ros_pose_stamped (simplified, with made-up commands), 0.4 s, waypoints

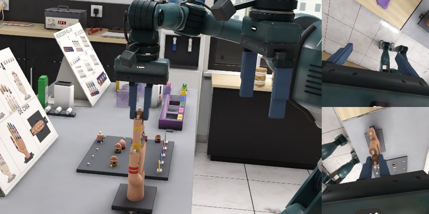R 510 15 211, 0 -1 -100, 96 -29 0, 17. L 379 340 332, 0 0 -100, 0 -100 0, 110. Base. Camera 684 1033 512, -20 -94 -27, -98 19 7
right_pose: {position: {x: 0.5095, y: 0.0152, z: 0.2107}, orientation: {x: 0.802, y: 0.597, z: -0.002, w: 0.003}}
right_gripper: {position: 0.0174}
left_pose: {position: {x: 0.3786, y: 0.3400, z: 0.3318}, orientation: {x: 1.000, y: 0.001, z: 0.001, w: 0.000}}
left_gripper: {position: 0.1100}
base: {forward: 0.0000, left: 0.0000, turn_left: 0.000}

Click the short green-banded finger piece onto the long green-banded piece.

right_pose: {position: {x: 0.5102, y: 0.0160, z: 0.2127}, orientation: {x: 0.799, y: 0.601, z: -0.004, w: -0.002}}
right_gripper: {position: 0.0274}
left_pose: {position: {x: 0.3795, y: 0.3403, z: 0.3322}, orientation: {x: 1.000, y: 0.001, z: 0.001, w: 0.000}}
base: {forward: -0.0002, left: -0.0002, turn_left: 0.000}
